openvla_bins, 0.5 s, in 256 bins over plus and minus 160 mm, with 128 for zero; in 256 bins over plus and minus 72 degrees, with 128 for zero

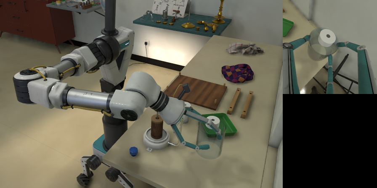R 225 140 782, 79 54 28, -8 55 -83, 78, tips 0 -76 201, 25 17 199, -26 17 201. Camera 806, 0 -84 -55

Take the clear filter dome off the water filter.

128 206 178 128 137 134 93 128 128 128 128 128 128 128 128 128
